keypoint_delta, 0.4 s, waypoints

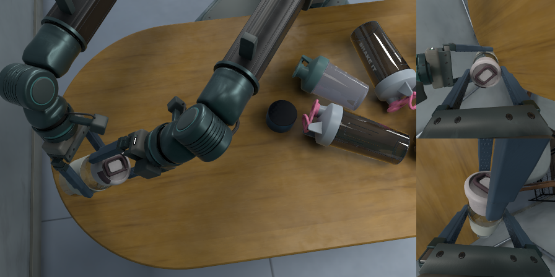R -217 765 218, 22 93 -30, -28 -24 -93, 73. L -172 716 219, -69 72 1, 71 69 -17, 67. Camera 868, 0 93 36, 100 0 0

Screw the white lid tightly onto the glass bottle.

R501500500495499492502504510 L497503501512509498494497502
